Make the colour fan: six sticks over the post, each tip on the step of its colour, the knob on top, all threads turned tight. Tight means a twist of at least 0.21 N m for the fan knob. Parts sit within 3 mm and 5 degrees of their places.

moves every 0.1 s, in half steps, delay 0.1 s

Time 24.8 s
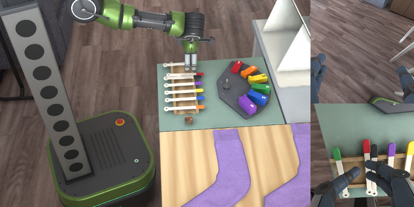C545 R512739530496600502503502400006t500489645i512513646m488513646e435650503 L436698674560571536551500414126t500575645i512426647m488426647e402647584

R507518491t500504500i500495500m500495500
R503514496t500503500i500495500m500495500
R500508498t500502500i500495500m500495500
R498506500i500499500m500499500
R498504500t500506497i500496498m500496498
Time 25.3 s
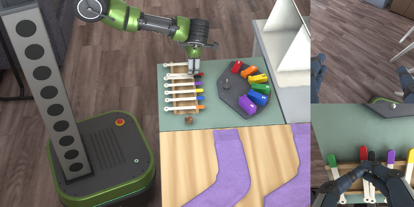C545 R514742529495600504503504400000t500494645i512506647m488506647e440650504 L436698674560571536551500414126t500575645i512426647m488426647e402647584

Rt500512494i500492496m500492496
Rt500515493i500489495m500489495
Rt500507497i500495498m500495498
Rt500500501i500500501m500500501
Ri500499500m500500501
Ri500499500m500499500
R498502498t500501499
R498504500t500501499
R498506500
R498498500i500498499m500498499
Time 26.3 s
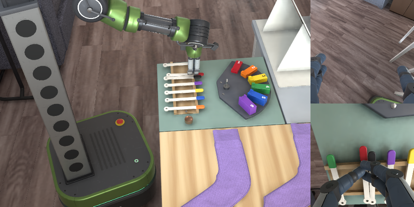C545 R514743529495600504503504400000t500496645i512505646m488505646e440650504 L436698674560571536551500414126t500575645i512426647m488426647e402647584

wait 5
R498500500
R500504500
R500506500
hold
Ri500499500m500499500
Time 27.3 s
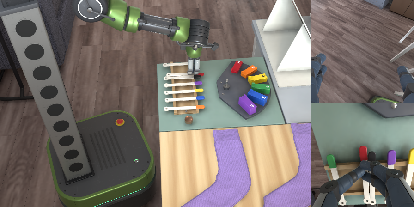C545 R514743529495600504503504400000t500496645i512504646m488504646e440650504 L436698674560571536551500414126t500575645i512426647m488426647e402647584

R497504504
R499502508
R498502514
R497502518
R497502520
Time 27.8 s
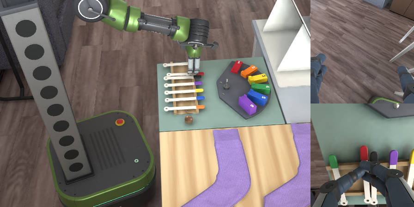C545 R514743530495600504503504400000t500496645i512504646m488505646e440650504 L436698674560571536551500414126t500575645i512426647m488426647e402647584

R497500522
R499500522
R499498520
hold
hold
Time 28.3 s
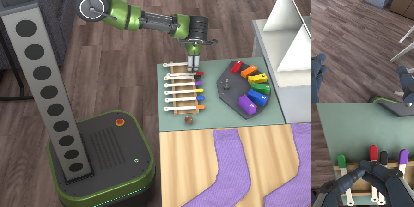C545 R514743534495600504503504400000t500496645i512505646m488505646e441650504 L436698674560571536551500414126t500575645i512426647m488426647e402647584

hold
hold
R496490499498502500500
R494480497498502498500t500499500i500501500m500501500
R487478492497502495500t500493500i500506500m500506500
R480484485497502495500t500487500i500511500m500511500
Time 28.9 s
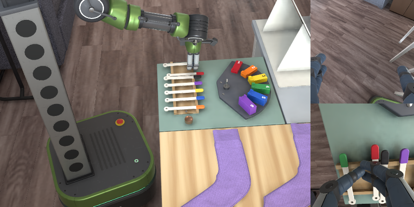C545 R514742535496600503502503400000t500496645i512505646m488505646e440650504 L436698674560571536551500414126t500575645i512426647m488426647e402647584

R475492480495502495500t500487501i500511501m500511501
R473498478
R476506482497500495500i500504500m500504500
R484514487t500498500i500502500m500502500
R489516492498500498500
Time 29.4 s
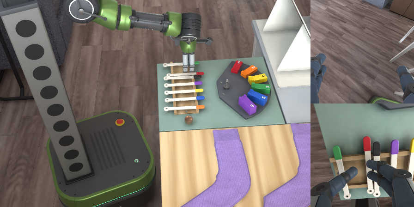C545 R510740531499600501501501400017t500482646i512516647m488516647e433650503 L436698674560571536551500414126t500575645i512426647m488426647e402647584

R494514497
R498508500
R500506502
R499502504
R499502506
